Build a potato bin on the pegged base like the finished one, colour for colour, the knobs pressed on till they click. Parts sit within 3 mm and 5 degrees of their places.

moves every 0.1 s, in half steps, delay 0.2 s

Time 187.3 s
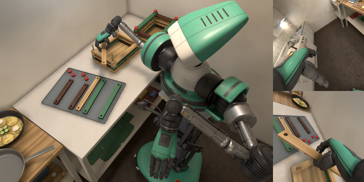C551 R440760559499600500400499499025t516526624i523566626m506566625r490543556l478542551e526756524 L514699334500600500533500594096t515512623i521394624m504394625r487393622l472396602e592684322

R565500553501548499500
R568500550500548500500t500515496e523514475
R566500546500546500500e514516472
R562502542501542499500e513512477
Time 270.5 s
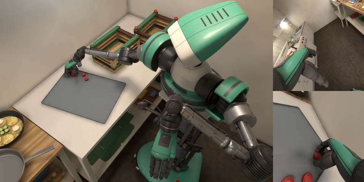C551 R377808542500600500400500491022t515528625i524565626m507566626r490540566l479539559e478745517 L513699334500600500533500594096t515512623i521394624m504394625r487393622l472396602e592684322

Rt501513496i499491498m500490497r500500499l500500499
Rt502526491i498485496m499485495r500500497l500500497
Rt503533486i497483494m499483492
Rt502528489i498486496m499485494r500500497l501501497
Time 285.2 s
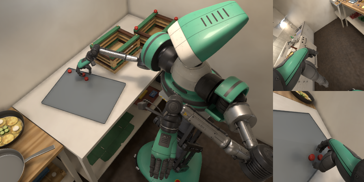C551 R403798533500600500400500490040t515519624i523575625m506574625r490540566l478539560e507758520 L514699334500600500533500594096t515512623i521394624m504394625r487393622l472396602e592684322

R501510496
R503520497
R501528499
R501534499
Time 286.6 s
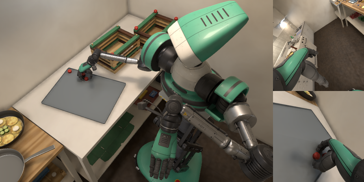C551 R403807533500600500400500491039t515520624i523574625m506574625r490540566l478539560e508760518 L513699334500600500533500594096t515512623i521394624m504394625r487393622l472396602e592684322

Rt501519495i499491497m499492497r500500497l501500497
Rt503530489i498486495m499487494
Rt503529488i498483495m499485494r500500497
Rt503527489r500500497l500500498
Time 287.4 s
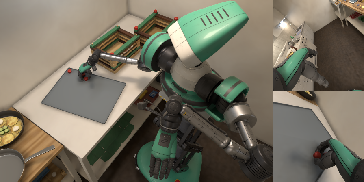C551 R403808533500600500400500491018t515532623i524566625m506564624r490540561l479539555e508760518 L513699334500600500533500594096t515512623i521394624m504394625r487393622l472396602e592684322

R500496500i498488497m500492497r500501498l500500498
R500480500
R503460506500502500500
R508438524500508500500i498488496r499501499l500501499
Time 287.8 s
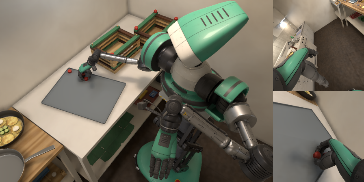C551 R403808533500600500400500490018t515532623i524566625m506564624r491540558l479540553e508760518 L513699334500600500533500594096t515512623i521394624m504394625r487393622l472396602e592684322

R518422546500516500500
R526416567500524500500
R531416579500528500500t502519493m500491496r500501499l500501499
R533418583500530500500t502523491i498486495m500489495
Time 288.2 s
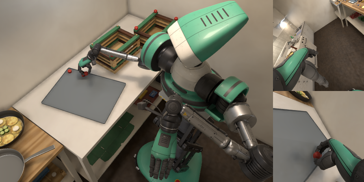C551 R405793539499600500400499499018t515531623i524566625m506564624r490541557l479541552e510757522 L513699334500600500533500594096t515512623i521394624m504394625r487393622l472396602e592684322

R533418586500532500500t503526490i497484495m500488495r500501499
R533418586500532500500t503528489m500487495r500501499
R533418586501530499500
R533424589501532499500i498483494
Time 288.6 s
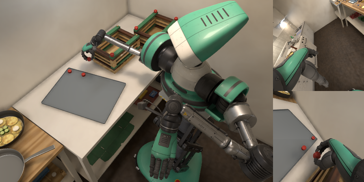C551 R411777555499600500402499519018t515532623i524565625m506564624r490542556l478542551e511755525 L514699334500600500533500594096t515512623i521394624m504394625r487393622l472396602e592684322

R536438594499534499500
R541462604499536499500t503526489i498483494m500488494
R541484610501536499500
R541502607503526500500t503524490i498485495m499489495
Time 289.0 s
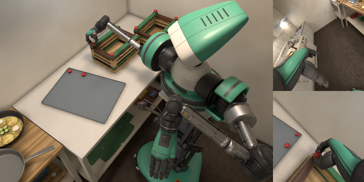C551 R419761575499600500409499542018t515532623i523566625m506564624r490543556l478542551e509749531 L513699334500600500533500594096t515512623i521394624m504394625r487393622l472396602e592684322

R536514594503514500500
R526518569
R516516544t503525490i498484495m500488495
R508508521
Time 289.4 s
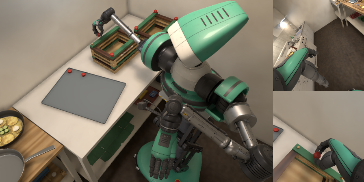C551 R428761599499600500419499559018t515532623i523566625m506564624r490543556l478542551e508743535 L514699334500600500533500594096t515512623i521394624m504394625r487393622l472396602e592684322

R503504506t502523491i498485495m500489495
Rt502517494i498488496m500492497
hold
hold
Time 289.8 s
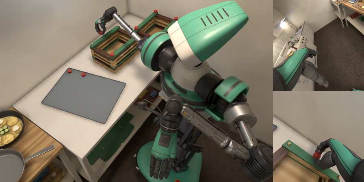C551 R430762603499600501419499559018t515532623i524566625m506564624r490543556l478542551e508743536 L513699334500600500533500594096t515512623i521394624m504394625r487393622l472396602e592684322

hold
hold
R495488490
R486480477500502500500
R471482455500504500500
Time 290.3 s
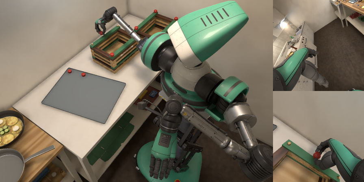C551 R430762603499600501419499559019t515531623i523565625m506564624r490543556l478542551e508743536 L513699334500600500533500594096t515512623i521394624m504394625r487393622l472396602e592684322

R460492434
R455500427499504499500t502520493i498487496m500491496
R457506431499504499500t502523491i498486495m500490495e494512489
R468512449t503526490i498484495m500488495
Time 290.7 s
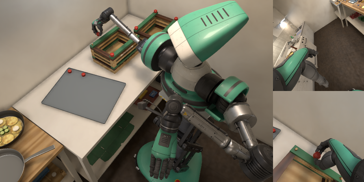C551 R423759592499600501420499561019t515531623i523565625m506564624r490543556l478542551e506745533 L514699334500600500533500594096t515512623i521394624m504394625r487393622l472396602e592684322

R481516470500502500500t503528489
R492510485t502525490i498485495m499489495
Rt502518494i498488496m499492497
hold
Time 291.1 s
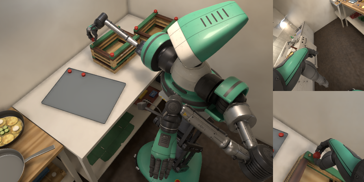C551 R417762582500600501422499562018t515532623i524565625m507564624r490543556l478542551e505747532 L513699334500600500533500594096t515512623i521394624m504394625r487393622l472396602e592684322

hold
hold
hold
hold
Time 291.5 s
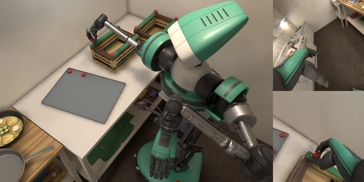C551 R417762582499600501422499562018t515531623i523565625m506564624r490543556l478542551e506747532 L513699334500600500533500594096t515512623i521394624m504394625r487393622l472396602e592684322

R497498494497500503500
R492500490496500504500
R492504488496500504500
R492508488496500504500
R495510490
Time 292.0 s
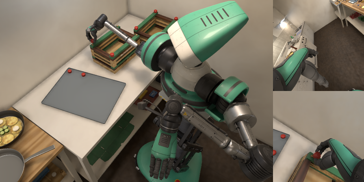C551 R416763580497600499422498562018t515531623i523565625m506564624r490543556l478542551e505748531 L514699334500600500533500594096t515512623i521394624m504394625r487393622l472396602e592684322

R498510496
R499508499
R499508499
R500506500
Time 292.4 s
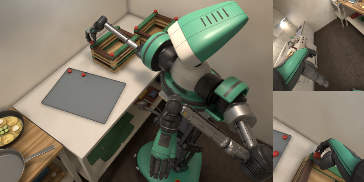C551 R415765579496600498422498562018t515531623i523565625m506564624r490543556l478542551e505749530 L513699334500600500533500594096t515512623i521394624m504394625r487393622l472396602e592684322

R500504503
R502504504
R501504501
R503504500
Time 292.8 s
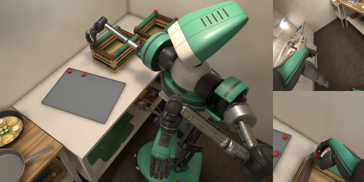C551 R415766579496600498422498562018t515531623i523565625m506564624r490543556l478542551e506749530 L514699334500600500533500594096t515512623i521394624m504394625r487393622l472396602e592684322

R503504497
R501504499
R500506500
Rt502522492i498486496m500491496
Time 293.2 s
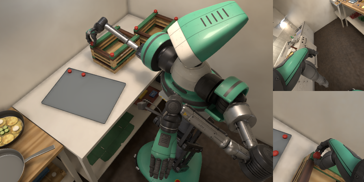C551 R415767579496600498422498562018t515531623i523565625m506564624r490543556l478542551e506750530 L513699334500600500533500594096t515512623i521394624m504394625r487393622l472396602e592684322

R500500500t501519494i498488497m501492497
Ri498488496
hold
hold
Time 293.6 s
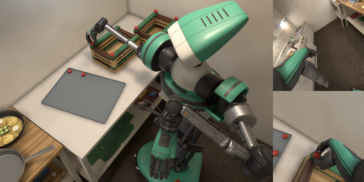C551 R415767579496600498422498562019t515531624i523565625m507564624r490543556l478542551e506750529 L513699334500600500533500594096t515512623i521394624m504394625r487393622l472396602e592684322

Rt501510497i499494498m500496498
R500502500t500501500i500500501m499500500
Rt500499500i500501500m500501500
R500500500t500499500i500502500m500502500
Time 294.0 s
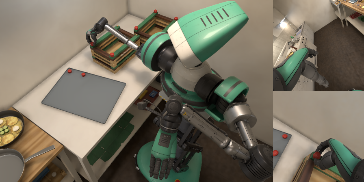C551 R415767579496600498422498562020t515530624i523566625m507564624r490543556l478542551e506750529 L513699334500600500533500594096t515512623i521394624m504394625r487393622l472396602e592684322

R499496499501500499500t500498500i500502500m500502500
R499492499503500497500t500498500i500503500m500503500
R497488497504500496500t500498500
R497486497504500496500t500497500i500501500r500499502l500499501
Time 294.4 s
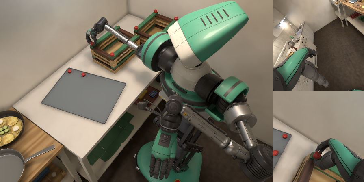C551 R415767579497600499422498562025t515528624i523569625m506567624r490543556l478542551e506749530 L513699334500600500533500594096t515512623i521394624m504394625r487393622l472396602e592684322

R499492499503500497500r500498506l501497503
Rt500497500m500501501r500499505l500499504
Rr500499503l500499503
Rm500501501r500500502l500501504
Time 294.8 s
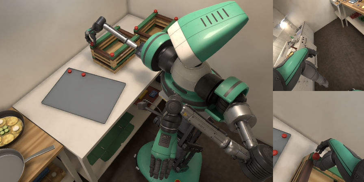C551 R414765579499600501422499562029t515525624i523570625m506569625r490541560l479540554e505748530 L513699334500600500533500594096t515512623i521394624m504394625r487393622l472396602e592684322

R500498500t500502500i500497500m500498500r500499505l501499505
Rt500504501i500495500m500495500
Ri500495500m500495500
Rt500504500i500495500m500495500
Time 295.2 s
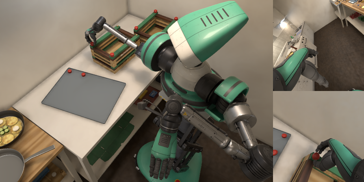C551 R414765579499600501422499562027t515526624i523567625m506567625r490540565l479539559e505748531 L513699334500600500533500594096t515512623i521394624m504394625r487393622l472396602e592684322

Rt500501500i500499500m500499500
Rt501513496i499494498m500494497r500500499l500500499
Rt503525492i498488496m499488495r500500497l500500497
Rt503530488i498485494m499485493l501500497
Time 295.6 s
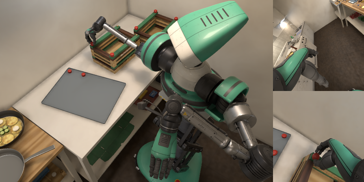C551 R414765579499600501422499562022t515528624i523565626m507565626r490540566l479539559e505748531 L513699334500600500533500594096t515512623i521394624m504394625r487393622l472396602e592684322

Rr500500497
Rt502523491i498486495m500486494r500500497l501501497
Rt501514495i499491497m500488495
Rt501510497i499494499m500492497r500500497
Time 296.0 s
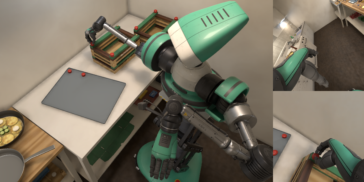C551 R415764579499600501422499562011t516536622i523561624m506564625r490540562l479539556e505748531 L514699333500600500533500594096t515512623i521394624m504394625r487393622l472396602e592684322

Rt500504499i500497500m500495498r500501498l500501498
R499508501t500500501i500499500m500497498l500501499
R499512501r499501501l500500501
R500514500t500501500m500497499
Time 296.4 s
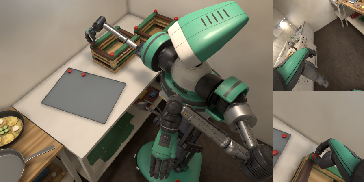C551 R414764579499600501422499562012t516535623i523561625m506564625r491541559l479541553e505748531 L514699333500600500533500594096t515512623i521394624m504394625r487393622l472396602e592684322

R500518500
R499522501
R499526501i500499500m500497499
R500530500
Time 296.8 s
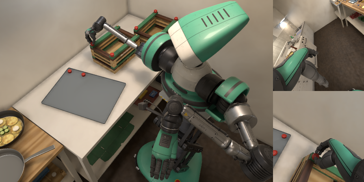C551 R414765579498600501422498562013t516535623i523561624m506564625r490541560l479540555e505748530 L514699333500600500533500594096t515512623i521394624m504394625r487393622l472396602e592684322

R500532500
Rr500500501
R500532503l500500501
hold
hold
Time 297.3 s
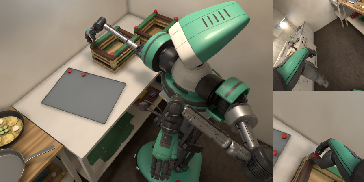C551 R414765579497600502422497562013t516535623i524562625m506564625r490541561l478540556e505749530 L514699333500600500533500594096t515512623i521394624m504394625r487393622l472396602e592684322

R499518501t500501500m500498500
R499506501t501500500i500499500m500499500l500500499
R499504501t500499500i500501500m500501500
Rt500498500i500502500m500502499
R501512499t500497500i500503500m500503500
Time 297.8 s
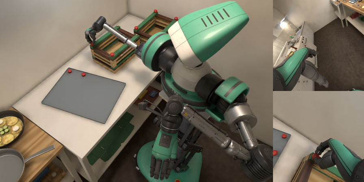C551 R414764579499600501422498562013t516534623i524562625m506564625r490541561l478540555e505748530 L514699333500600500533500594096t515512623i521394624m504394625r487393622l472396602e592684322

R501518501t500497500i500504500m500503500
R501516501t500492501i500507500m500506500r500500502l501500501
Rt500490501i500508500m500506500l500500502
Rt499490501i500507500r500500502
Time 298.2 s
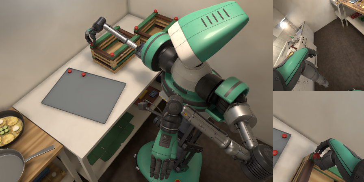C551 R414766579499600501422498562021t516531623i524566625m506568625r490541561l478540555e505749530 L514699333500600500533500594096t515512623i521394624m504394625r487393622l472396602e592684322

Rt500495501i500502500m500501500r500500502l500500502
Rt500502501i500498500m500498500r500499503l501499503
R501500499t500506500i500492500m500492500
R500502500t500505500i500490500m500490500
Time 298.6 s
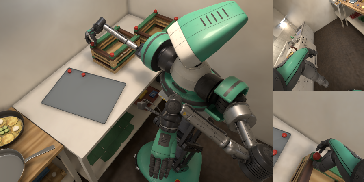C551 R414767579499600501422499562036t515521624i524572625m506572625r490540565l478540558e505749530 L513699334500600500533500594096t515512623i521394624m504394625r487393622l472396602e592684322

Rt500504500i500497500m500496500
Rt500503500i500499500m500501500
Rt500503500i500502500m500502500
Rt500499500i500501500m500499500
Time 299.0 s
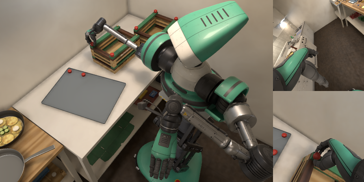C551 R414767579499600501422499562024t515527624i524566625m506565625r490540566l479539559e505749530 L513699334500600500533500594096t515512623i521394624m504394625r487393622l472396602e592684322

R501496499t500505499i499498500m500496499r500501499l500500499
R500494500t501512497i499493499m500492498r500500497l501500497
Rt501516495i499491498m500491497
Rr500500497
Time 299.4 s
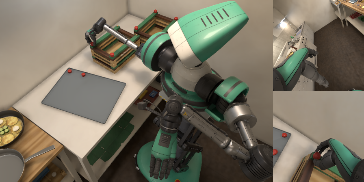C551 R414767579499600501422499562022t515529624i523566625m506566625r490540565l479539558e505749530 L513699334500600500533500594096t515512623i521394624m504394625r487393622l472396602e592684322

Rt501516495i499492498m500491497r500500497l501500498
Rl501500498
Rt501510498i499495499m500494498r500500497l500500498
Rr500500497l500500498
R501494499l500500498
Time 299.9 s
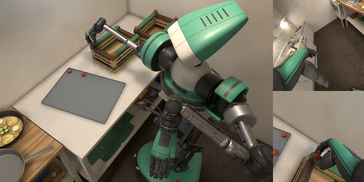C551 R414767579499600501422499562020t515529624i524565625m506564625r490540561l479539555e505749530 L513699334500600500533500594096t515512623i521394624m504394625r487393622l472396602e592684322

R501492499t501511497r500501497l500501498
hold
Rt501513496i499494498m500493497l500501499
Rt501515496i499493498m499492497r500501499l500501499
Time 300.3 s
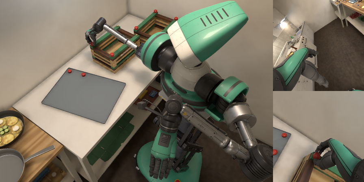C551 R414767579499600500422499562021t515529624i524565625m506565626r490540559l479540553e505749530 L513699334500600500533500594096t515512623i521394624m504394625r487393622l472396602e592684322

Rt501516495m499491496
Ri499492498r500501499l500501499
R501492499r499501499
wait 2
R501496499t501508498i499496499m500496498
R500500500t500501500i500501500m500500501r501500500
Rt500499500m500501500
Rt500499500i500502500m500502500
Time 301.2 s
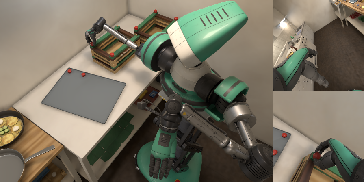C551 R414767579499600501422499562021t515529624i524565625m506565626r490542556l478542551e505749530 L513699334500600500533500594096t515512623i521394624m504394625r487393622l472396602e592684322

Rt500498500i500502500m500502499
Rt500498500i500503500m500503500
Rt500493500i500506500m500506500r499500503l500499503
R501500499t500495500r499499504
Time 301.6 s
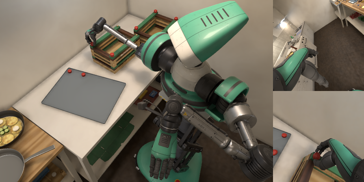C551 R414767579499600501422499562025t515527624i524567626m506567626r491542556l478542551e505749530 L513699334500600500533500594096t515512623i521394624m504394625r487393622l472396602e592684322

Ri500503500r500497505l501498506
Rr500499506
R500492500t500498500i500502500m501502500l500500503
R501474499r500501503l500500502
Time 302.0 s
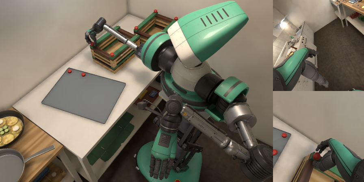C551 R414767579499600501422499562036t515522624i524572626m506572626r490540561l478540556e505749530 L514699334500600500533500594096t515512623i521394624m504394625r487393622l472396602e592684322

R503462481t500498500r500500502l500500502
R507460450500498500500
R509484422500496500500r500500501e521516489
R505524408500496500500e530528479
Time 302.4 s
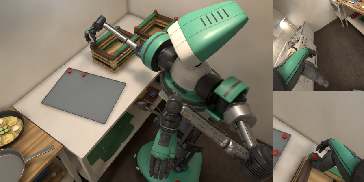C551 R415762577499600501422499562039t515520624i524574626m507574626r490540565l478540558e505748530 L513699334500600500533500594096t515512623i521394624m504394625r487393622l472396602e592684322

R495560410499496499500
R480582420499496499500
R465592434500496500500
R450594444500496500500
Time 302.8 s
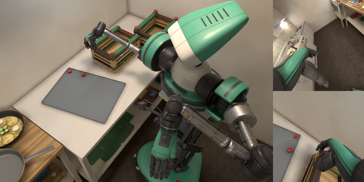C551 R415768557499600501420499560040t515520624i524574626m507574626r490540566l478540559e511755524 L514699333500600500533500594096t515512623i521394624m504394625r487393622l472396602e592684322

R440590456500496500500
R436580466500496500500
R444564476
R460544485499498501500
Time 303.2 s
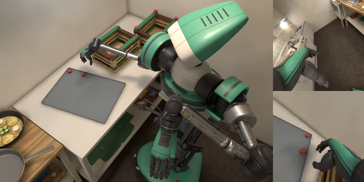C551 R404788546500600501418499558040t515519624i524574626m507574626r490540566l478540559e505758519 L513699334500600500533500594096t515512623i521394624m504394625r487393622l472396602e592684322

R475524491
R490510496
R499502501
hold
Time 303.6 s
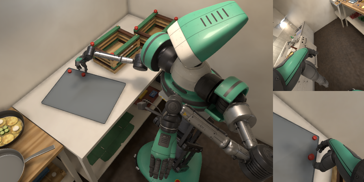C551 R396797543500600500417500556040t515519624i524574626m507574626r490540566l478540559e500758517 L513699334500600500533500594096t515512623i521394624m504394625r487393622l472396602e592684322

hold
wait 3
R500502500
hold
hold
